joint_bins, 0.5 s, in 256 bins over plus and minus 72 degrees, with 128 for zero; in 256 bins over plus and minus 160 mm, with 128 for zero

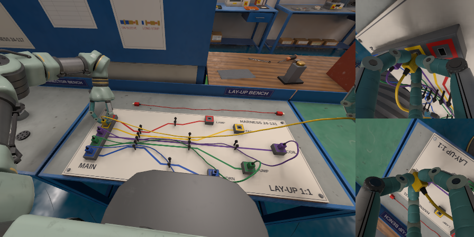R joints 149 56 -125 124 -127 148 83, 328 -388 1115, -7 -43 -90, -4 90 -43, 10, tips 0 -9 143, 15 6 145, -13 5 145. L joints 102 42 -124 69 -102 123 -22, 460 370 883, -53 -2 -85, 85 0 -53, 13, tips 0 10 143, 16 -6 146, -16 -6 145. Torso joints 309. Base. Camera 103 8 1341, 66 7 -75, 10 -99 0

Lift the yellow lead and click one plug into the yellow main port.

128 128 128 128 128 128 128 0 128 128 128 128 128 128 128 128 128 135 152 144 171 116 100 168 30 128 129 129 128 128 128 127 128 128 128 128 128 128
